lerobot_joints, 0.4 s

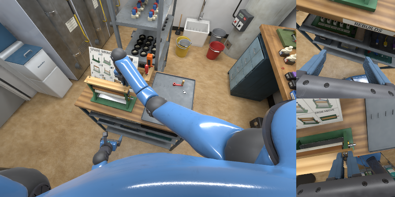R joints -27 44 64 0 -109 -127, 606 56 1111, 0 0 -100, -43 -90 0, 14. L joints 3 -36 108 18 -32 148, 334 193 887, 66 -13 -74, -27 -96 -7, 94. Torso joints 838. Base. Camera 97 -10 1748, 50 -8 -86, -16 -99 0
{"right_j1.pos": -27.4, "right_j2.pos": 44.1, "right_j3.pos": 64.5, "right_j4.pos": -0.2, "right_j5.pos": -108.7, "right_j6.pos": -127.3, "right_grip.pos": 15, "left_j1.pos": 2.9, "left_j2.pos": -36.0, "left_j3.pos": 107.9, "left_j4.pos": 17.7, "left_j5.pos": -31.8, "left_j6.pos": 148.1, "left_grip.pos": 100, "t1.pos": 838.1, "forward.pos": 0.0, "left.pos": 0.0, "turn_left.pos": 0.0}

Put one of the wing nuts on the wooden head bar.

{"right_j1.pos": -27.3, "right_j2.pos": 43.6, "right_j3.pos": 64.1, "right_j4.pos": 0.2, "right_j5.pos": -107.5, "right_j6.pos": -127.2, "right_grip.pos": 0, "left_j1.pos": 3.0, "left_j2.pos": -36.0, "left_j3.pos": 107.9, "left_j4.pos": 17.8, "left_j5.pos": -31.8, "left_j6.pos": 148.0, "left_grip.pos": 100, "t1.pos": 838.1, "forward.pos": 0.0, "left.pos": 0.1, "turn_left.pos": 0.0}
